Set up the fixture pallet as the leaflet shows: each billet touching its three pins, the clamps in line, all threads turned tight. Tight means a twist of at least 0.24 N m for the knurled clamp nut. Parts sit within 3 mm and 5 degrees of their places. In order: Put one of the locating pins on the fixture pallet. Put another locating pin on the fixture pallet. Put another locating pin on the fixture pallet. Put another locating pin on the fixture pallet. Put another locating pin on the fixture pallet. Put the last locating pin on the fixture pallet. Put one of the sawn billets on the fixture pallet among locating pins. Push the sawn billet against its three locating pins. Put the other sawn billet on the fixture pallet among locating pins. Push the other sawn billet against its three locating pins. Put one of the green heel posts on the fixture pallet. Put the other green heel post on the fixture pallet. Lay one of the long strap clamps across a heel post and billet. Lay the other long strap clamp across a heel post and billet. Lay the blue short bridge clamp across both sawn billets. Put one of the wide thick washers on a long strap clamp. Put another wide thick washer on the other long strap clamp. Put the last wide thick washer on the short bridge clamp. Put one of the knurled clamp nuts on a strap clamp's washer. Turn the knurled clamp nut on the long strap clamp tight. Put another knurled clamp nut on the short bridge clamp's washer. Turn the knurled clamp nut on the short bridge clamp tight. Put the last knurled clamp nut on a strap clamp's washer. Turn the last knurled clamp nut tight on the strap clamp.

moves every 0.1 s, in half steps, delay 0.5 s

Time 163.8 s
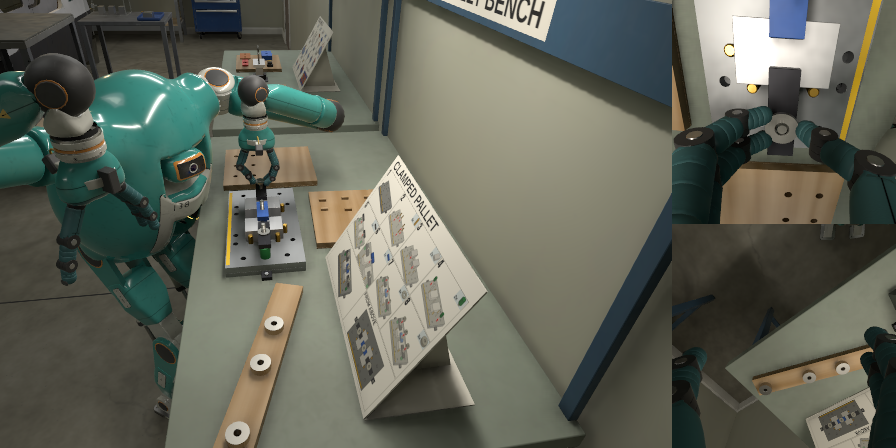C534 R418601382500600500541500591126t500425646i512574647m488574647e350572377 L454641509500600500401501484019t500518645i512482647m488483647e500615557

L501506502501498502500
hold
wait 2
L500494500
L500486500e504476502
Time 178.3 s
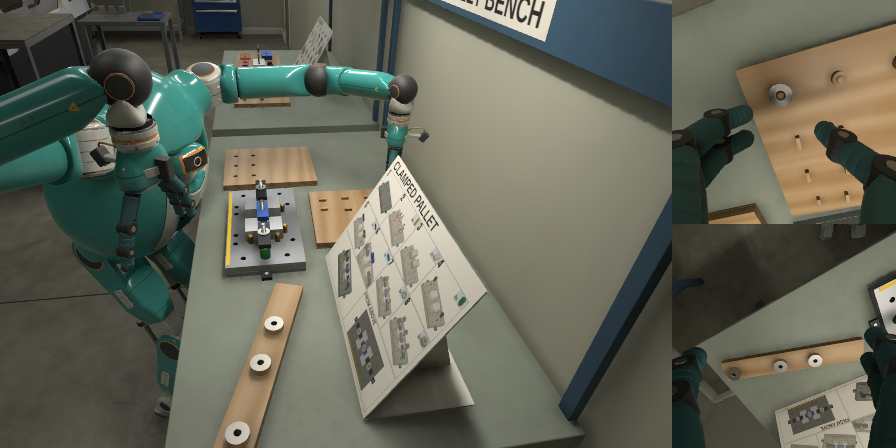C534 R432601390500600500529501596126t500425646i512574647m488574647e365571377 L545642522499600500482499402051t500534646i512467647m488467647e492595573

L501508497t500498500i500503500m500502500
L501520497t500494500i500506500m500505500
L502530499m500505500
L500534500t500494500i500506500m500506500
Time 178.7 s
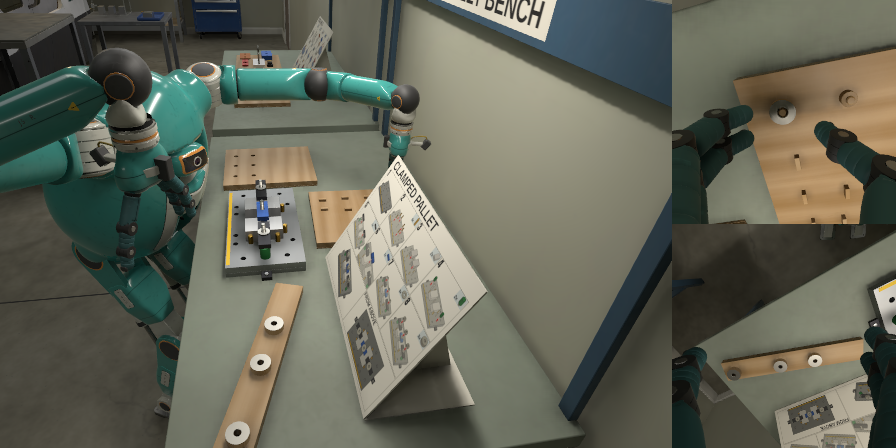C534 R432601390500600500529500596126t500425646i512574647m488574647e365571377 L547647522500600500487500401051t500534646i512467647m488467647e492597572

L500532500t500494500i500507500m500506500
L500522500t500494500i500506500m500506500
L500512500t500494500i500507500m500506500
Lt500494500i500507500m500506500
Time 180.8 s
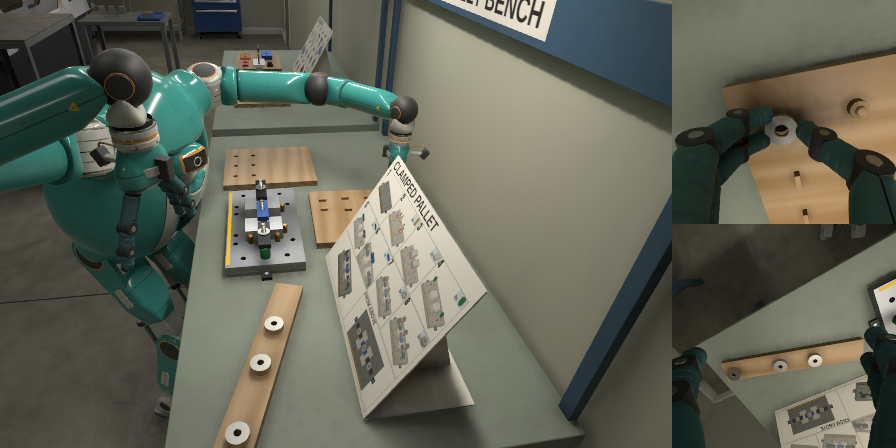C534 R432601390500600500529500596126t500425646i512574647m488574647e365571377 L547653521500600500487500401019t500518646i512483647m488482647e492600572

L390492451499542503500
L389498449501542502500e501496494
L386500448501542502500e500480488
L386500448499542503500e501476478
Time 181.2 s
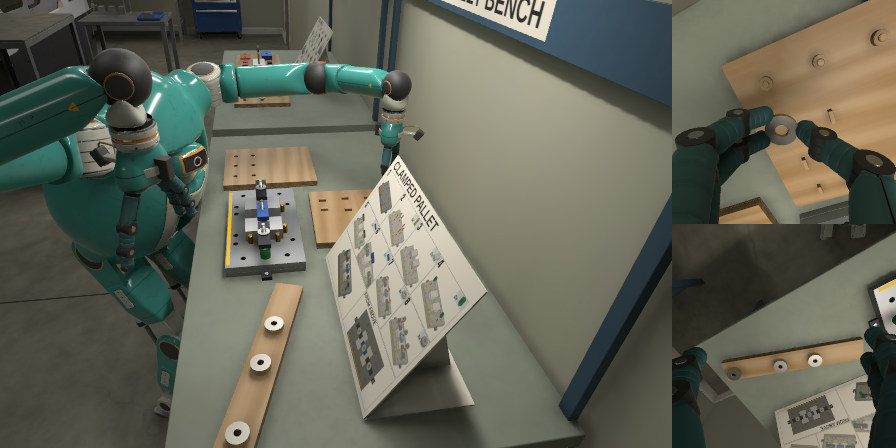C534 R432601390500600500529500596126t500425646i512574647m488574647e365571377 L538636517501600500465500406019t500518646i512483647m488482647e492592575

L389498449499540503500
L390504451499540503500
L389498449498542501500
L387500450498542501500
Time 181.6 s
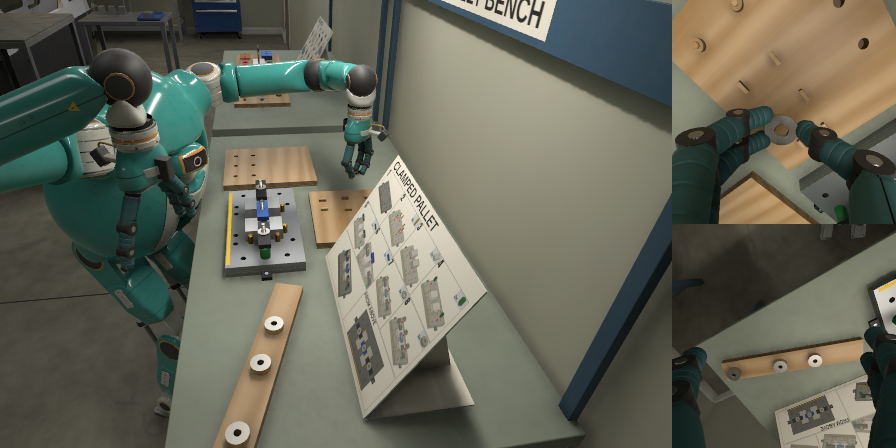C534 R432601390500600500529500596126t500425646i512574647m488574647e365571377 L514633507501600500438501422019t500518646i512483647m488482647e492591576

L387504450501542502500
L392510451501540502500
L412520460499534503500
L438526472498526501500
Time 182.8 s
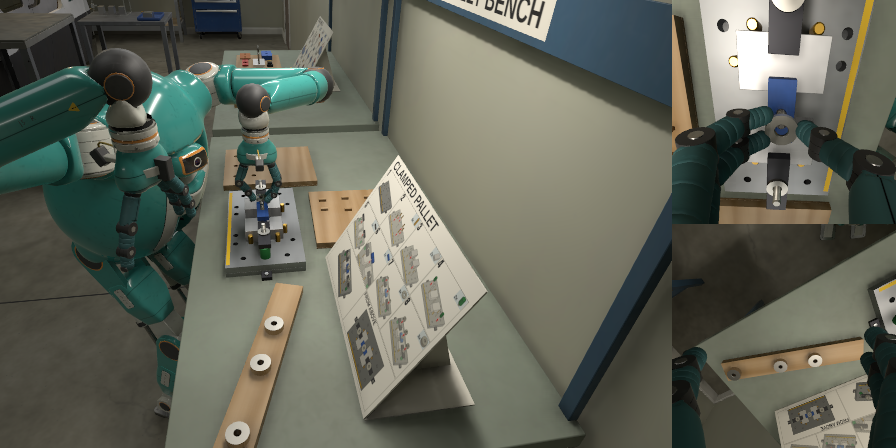C534 R432601390500600500529500596126t500425646i512574647m488574647e365571377 L458637482500600500401500485019t500518646i512483647m488482647e491590548

L501510502
L500510500
L500510500
L500510500
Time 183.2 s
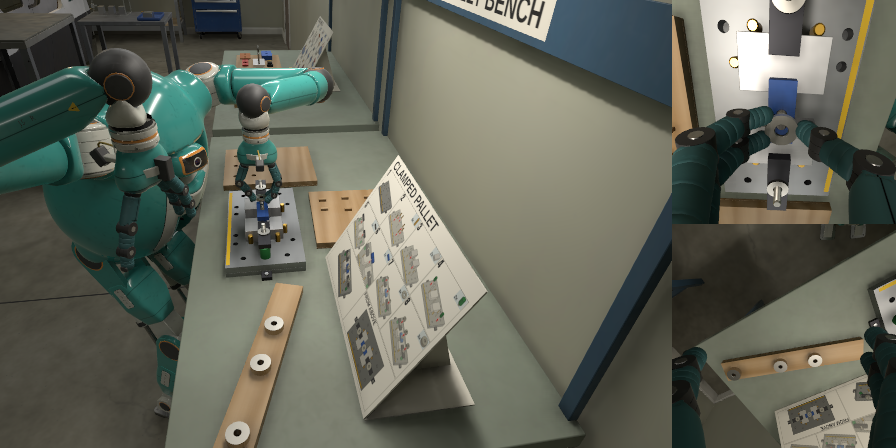C534 R432601390500600500529500596126t500425646i512574647m488574647e365571377 L458638482500600500401500485019t500518646i512483647m488482647e491591548

L500510500
L500510500
L500510500
L500510500
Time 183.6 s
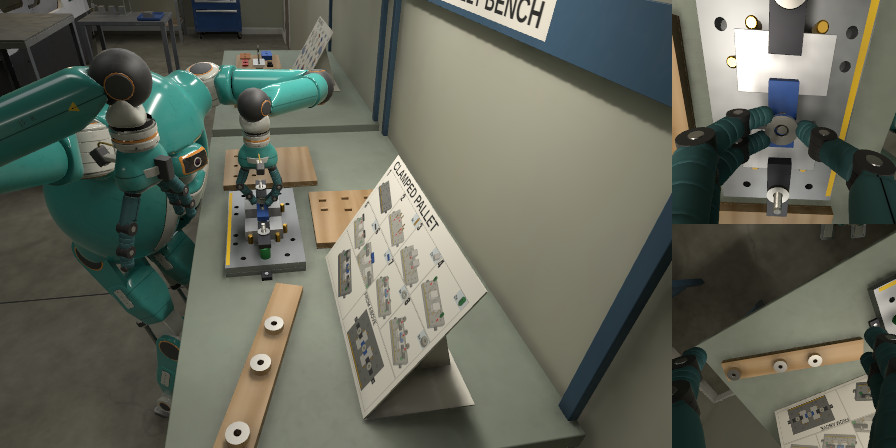C534 R432601390500600500529500596126t500425646i512574647m488574647e365571377 L458640482500600500401500485019t500518646i512483647m488482647e491592549

L500510500
hold
L500500500
hold
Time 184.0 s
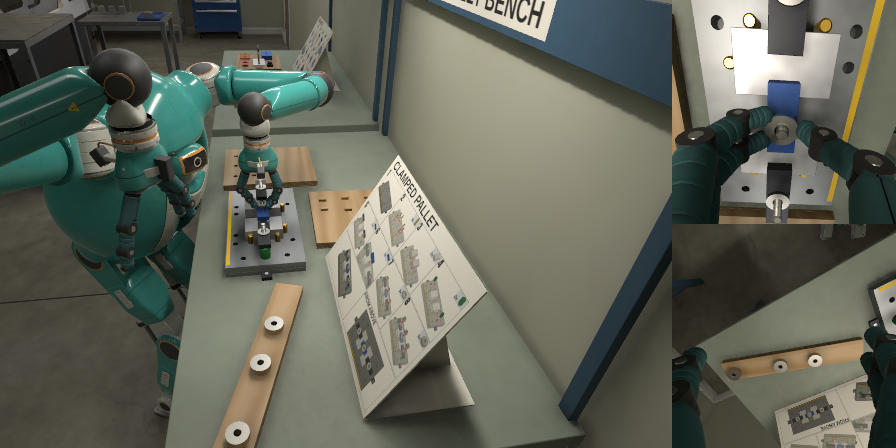C534 R432601390500600500529500596126t500425646i512574647m488574647e365571377 L458642482500600500401500485019t500518646i512483647m488482647e491593549

hold
hold
hold
hold
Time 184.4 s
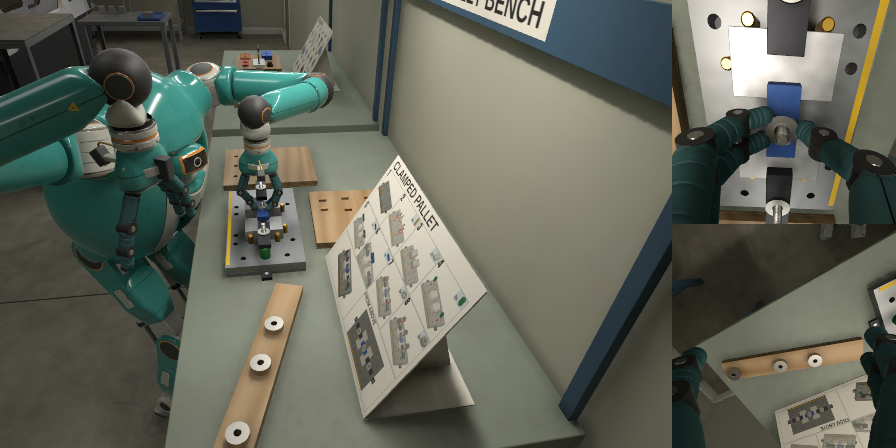C534 R432601390500600500529500596126t500425646i512574647m488574647e365571377 L458644482500600500401500485019t500518646i512483647m488482647e491594549

R503502501t500501500i500499500m500499500 Li500506498
R518516503500498500500t500509500i500491500m500491500 L497500499t500496499i500503500m500502500
R535530504500496500500t500512500i500488500m500488500 Lt500501500i500499500m500499500
R548540506500496500500t500511500i500489500m500489500 L500500500t500502500i500499500m500498500
R552542508500496500500t500508499i500490499m500490499 Lt500503500i500498500m500497500
R552544508500494500500t500506500i500489500m500489500 Lt500504500i500496500m500496500
R552544508t500506500i500489500m500489500 Lt500507500i500492500m500493500
R554544507499494498500t500506500i500488500m500488500 Lm500496500
R554544507499494498500t500507500i500489500m500489500 L500496500
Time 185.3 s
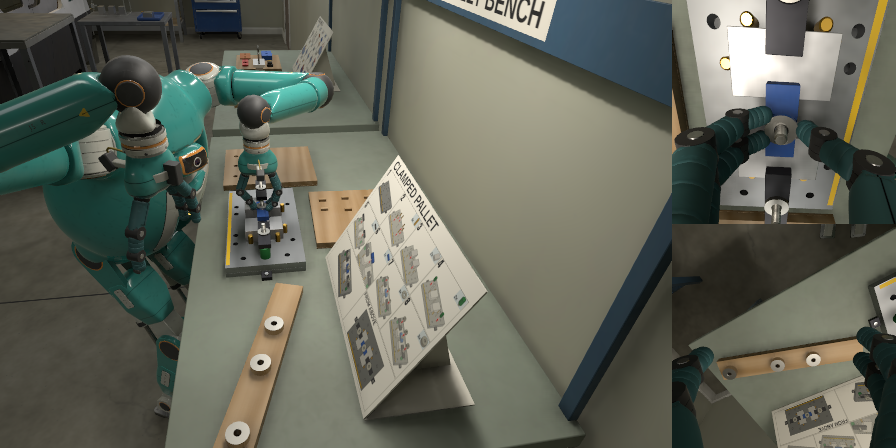C534 R436604391500600500527500596115t500433646i512565647m488565647e368572376 L458643482500600500401500484020t500519646i512482647m488481647e491594549

R552544508500494500500t500508500i500496500m500496500 L500480500
R552544508t500509500i500495500m500495500 L503464505i500500499
R550546509499496498500t500509500i500496500m500496500 L518452533
R549548507499494498500t500500499i500499500m500499500 L537450567
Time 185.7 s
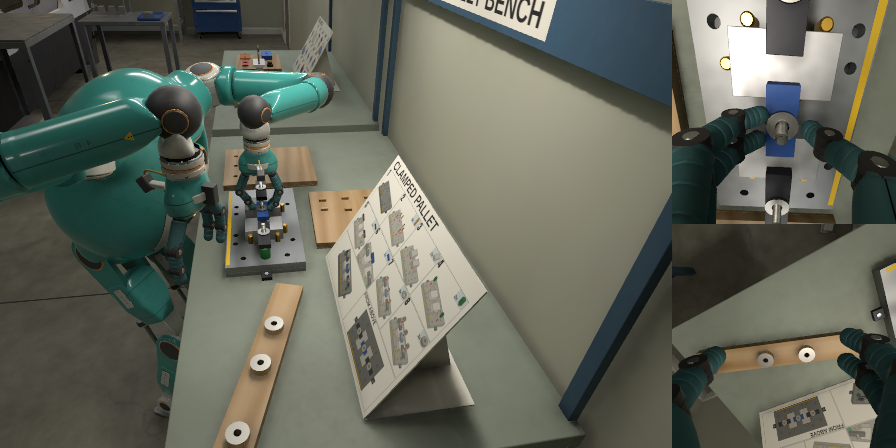C534 R448614392499600500524500597090t500443646i512550647m488550647e380573375 L458644482500600500401500485032t500525646i512477647m488475647e491594549

R547548508500494500500t500503500i500494500m500494500e541512505 L548460593
R545550508500494500500i500498500m500498500e539510506 L554474603
R539554506t500505500 L555480605
R531560504501496497500t500506499i500496499m500496499 L555480605
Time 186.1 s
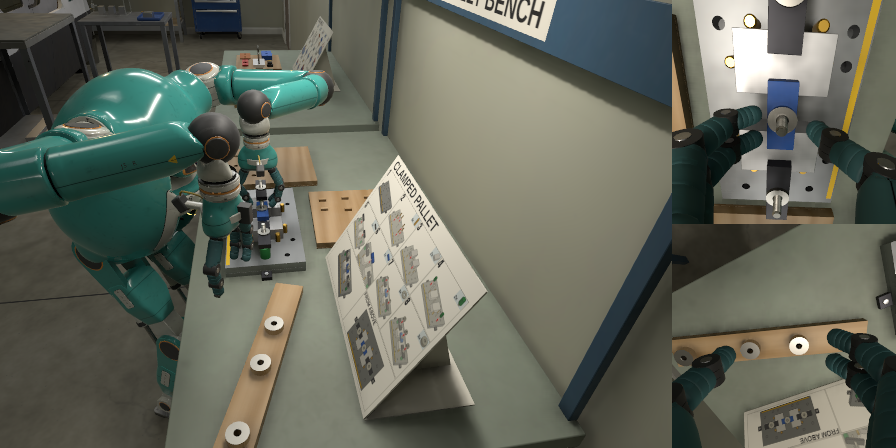C534 R458623394499600500520500598074t500452646i512543647m488543647e388575375 L458640483500600500401500485036t500528646i512474647m488474647e491592549

R520562502501494497500t500513498i500490498m500490498 L556484606
R512552500t500501500i500501500m500501500 L556482606
R506532501500498500500i500505501m500505501 L555482607
L555482607e444484600
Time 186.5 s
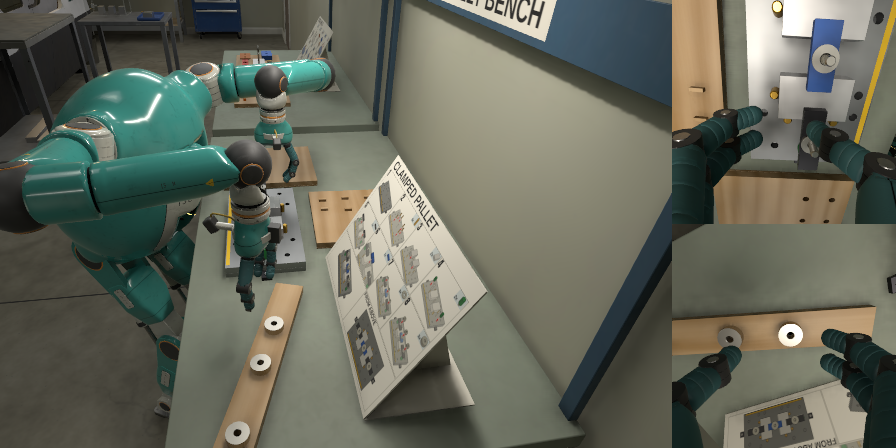C534 R470634395499600500516500599064t500457646i512538647m488538647e399579377 L469631503501600499401500485036t500528646i512474646m488474647e491588576

Ri500503500m500503500 L556482606e439482592
L555482605e437482581
Rt500499500 L555482605e437482569
L554486603501500502500e440482558
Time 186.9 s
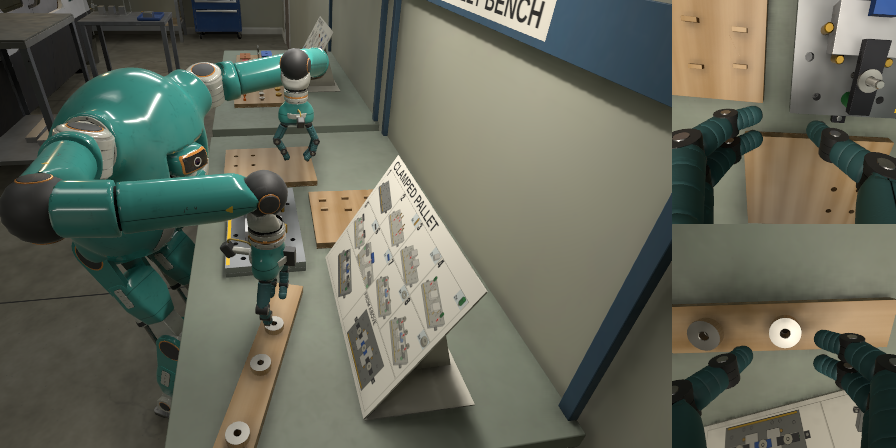C534 R474646396500600500513500599054t500464645i512534646m488534646e402583377 L481627526501600499401500485036t500528646i512474646m488474647e483587601

L545490585
L531496561
L517500532
L506500510
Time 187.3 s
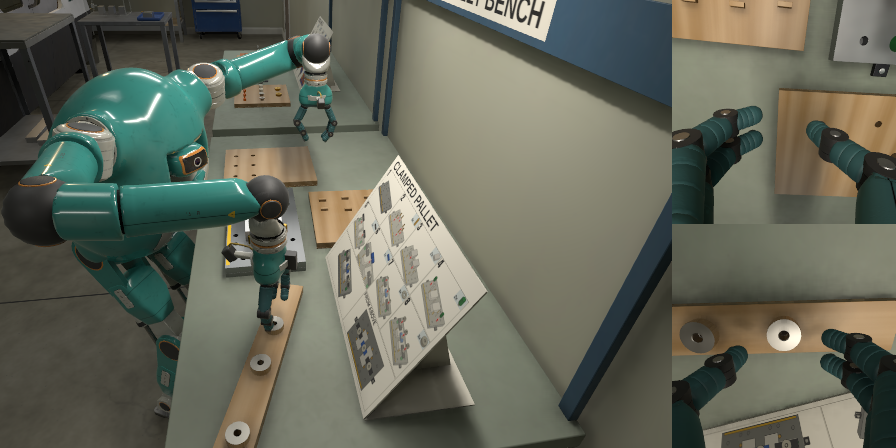C534 R474647396500600500513500599061t500461645i512539647m488539647e402583377 L491623546501600500401500485036t500528646i512474646m488474647e473584616

hold
hold
R499510498t500505500i500495500m500495500
R499522498
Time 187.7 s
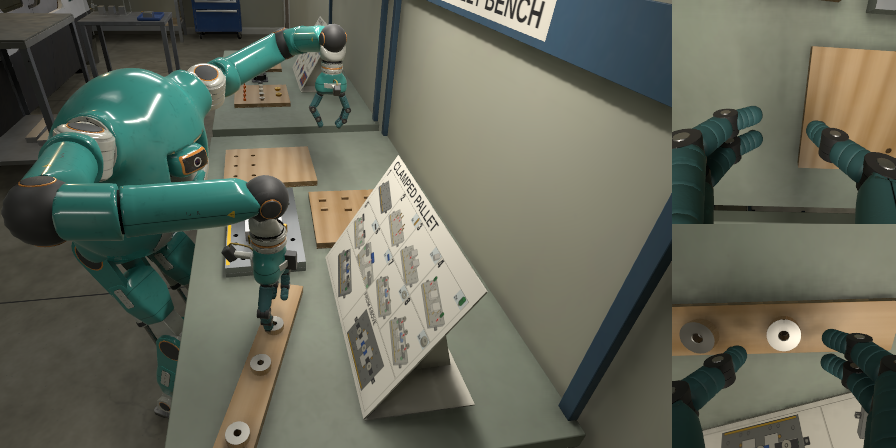C534 R474647396500600500513500599062t500460645i512539647m488539647e402584377 L501621565499600500401499485036t500528646i512474646m488474647e462580626

R499534498t500505500i500495500m500495500
R500540500t500505500i500495500m500495500
R498536501t500505500i500495500m500495500
R498526501t500505500i500495500m500495500
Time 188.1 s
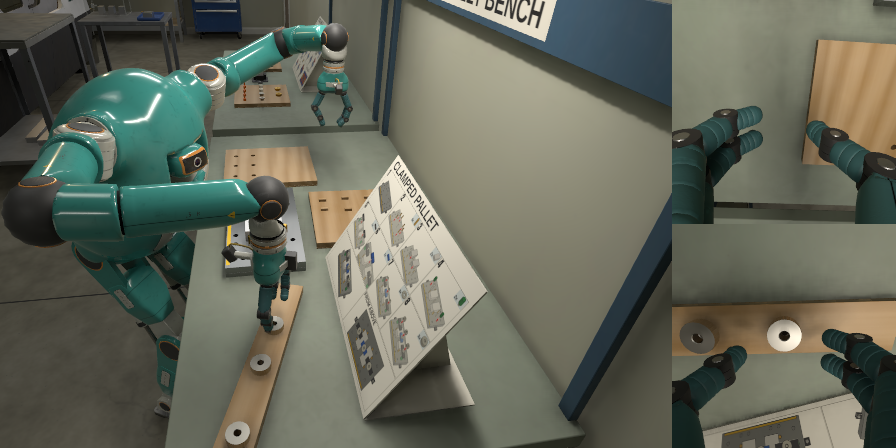C534 R474647396500600500513500599062t500460645i512539647m488539647e402584377 L501621565500600500401500485036t500528646i512474646m488474647e462580626

R500512500t500505500i500495500m500495500
R500504500t500505500i500495500m500495500
Rt500505500i500495500m500495500
Rt500505500i500495500m500495500
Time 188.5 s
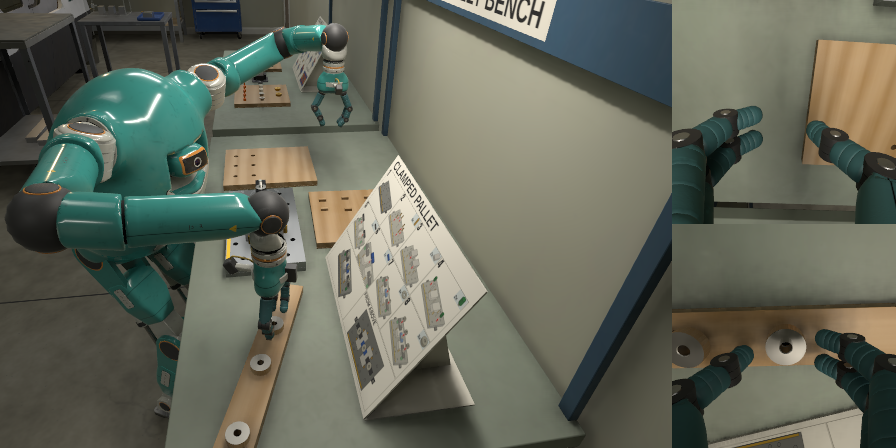C534 R474654396500600500513500599049t500467645i512533647m488533647e403586376 L501621565500600500401500485036t500528646i512474646m488474647e462581626

R500500500t500505500i500495500m500495500
Rt500505500i500495500m500495500
Rt500499500i500499500m500495500
Rt500503499i500497499m500498499
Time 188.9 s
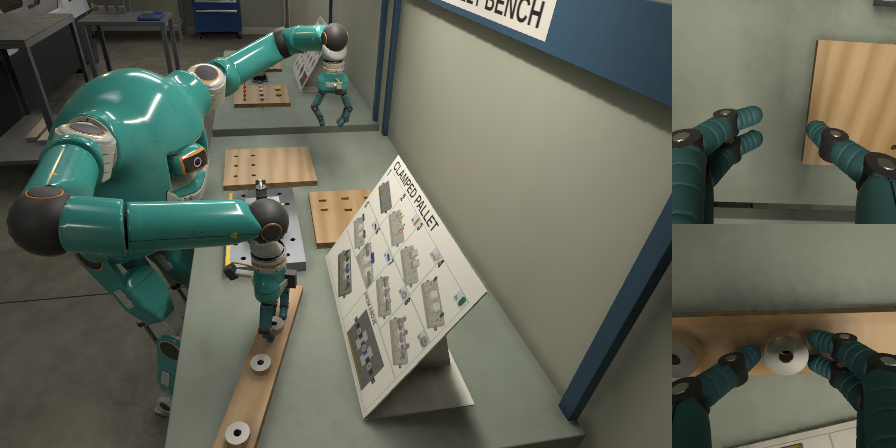C534 R473657396500600500513500599036t500474645i512526647m488526647e403587376 L501621565500600500401500485036t500528646i512474646m488474647e462580626

Rt500509497i500494498m500495498
Rt500514495i500491497m500492497
Rt500514495i500490497m500491497
Rm500490497
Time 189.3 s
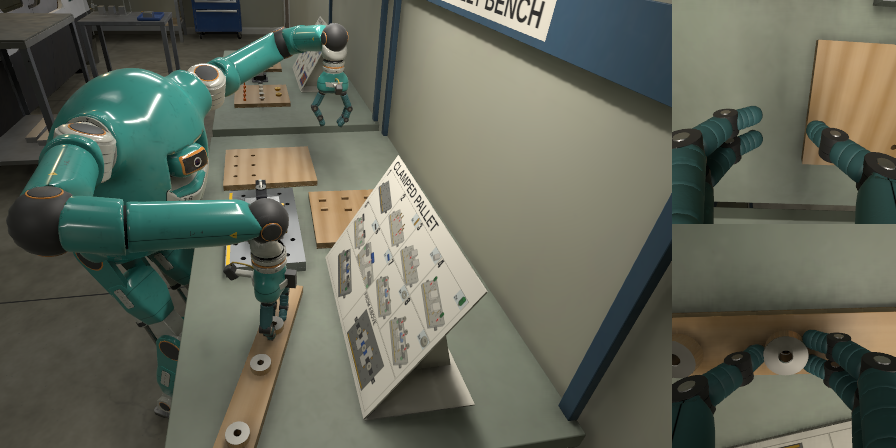C534 R473657396500600500513500599029t500477646i512523647m488522647e403587376 L501621565500600500401500485036t500528646i512474646m488474647e462580626

R500498500i500490497
R500486500
R501468502500498500500e499480503
R500438507500480500500
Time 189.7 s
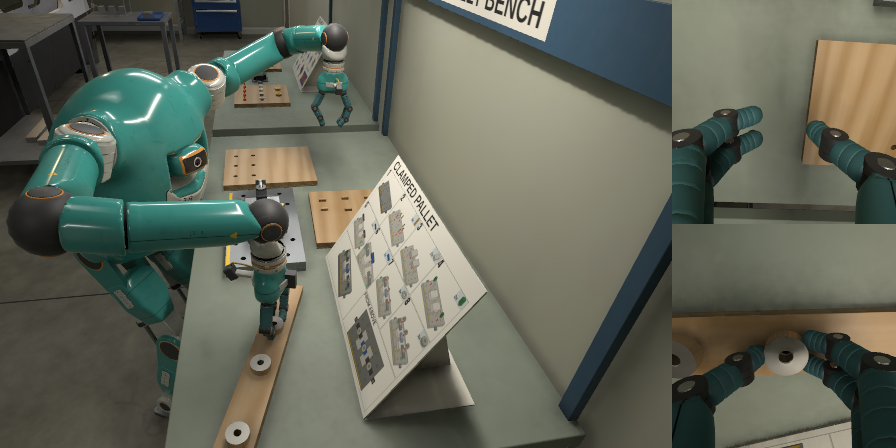C534 R473657396500600500513500599027t500478645i512522646m488522646e403587376 L501621565500600500401500485036t500528646i512474646m488474647e462581626

R498414520500462500500
R491412550500446500500
R487424581500436500500
R484450604498434501500
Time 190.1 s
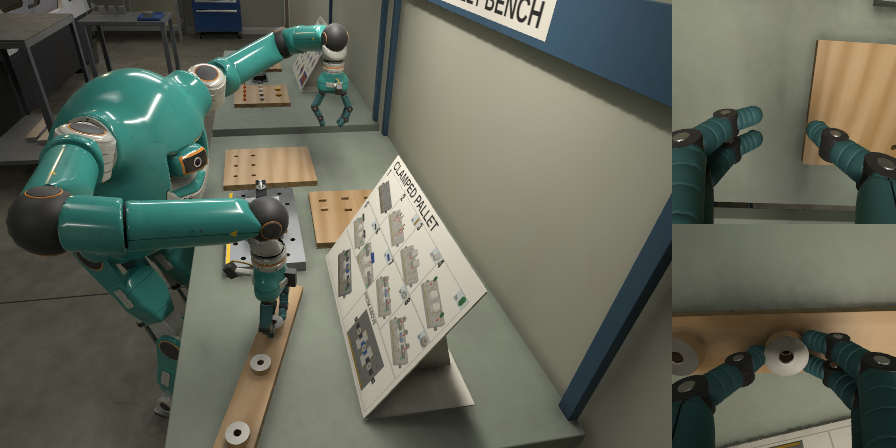C534 R473655396500600500513500599027t500478645i512522646m488522646e403587376 L501621565500600500401500485036t500528646i512474646m488474647e462581626

R481476618500434500500
R480492623501432502500e545492519
R482496624501432502500e554490526
R481500625500434500500
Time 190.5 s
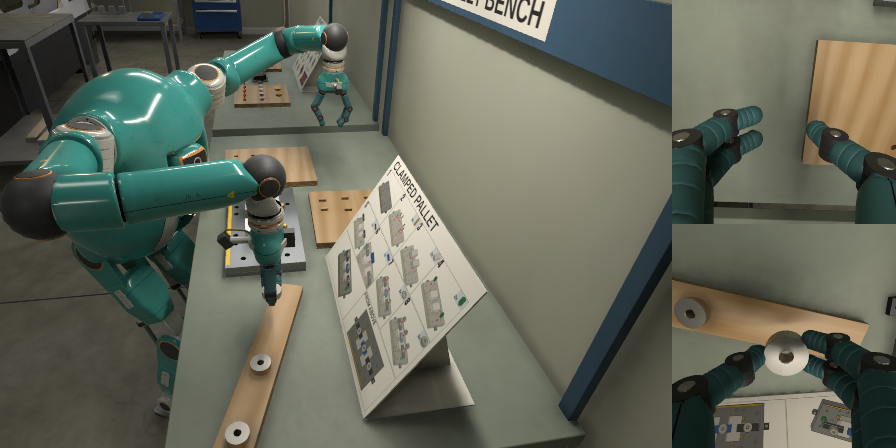C534 R472636406500600500475500597027t500478645i512522646m488522646e403580378 L501621565500600500401500485036t500528646i512474646m488474647e462580626

R480500623500434500500
R480498623501434502500
R480500623501434502500
R480500623503434501500e576500566
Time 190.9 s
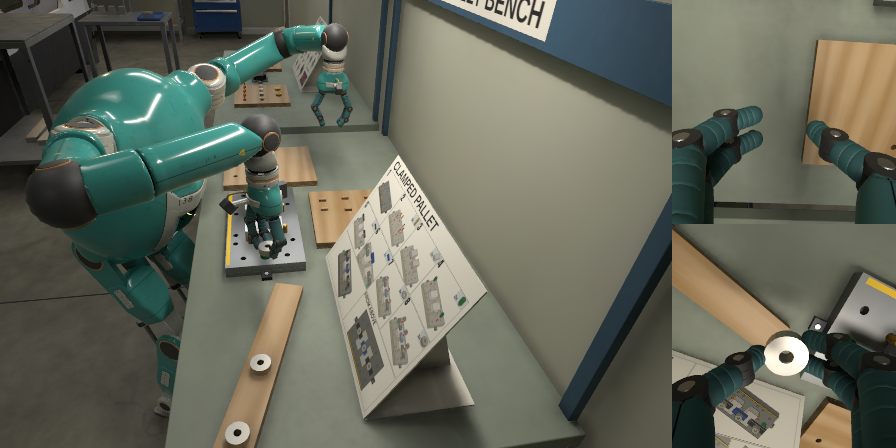C534 R468633428500600499436500577027t500478645i512522646m488522646e409579380 L501621565500600500401500485036t500528646i512474646m488474647e462580626

R480500623502434499500e574494579
R478500624502434499500e574498589
R478500624500432500500e571502600
R480502623501434502500e562500605
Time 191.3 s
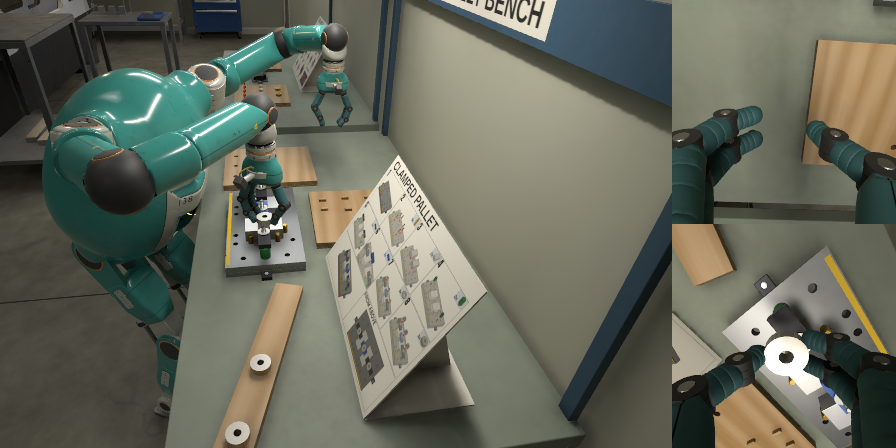C534 R463633458500600499405500531027t500478645i512522646m488522646e429579393 L501621565500600500401500485036t500528646i512474646m488474647e462581626

R480500620503436501500
R482506600502444499500
R485506575502458499500
R492504540500478500500
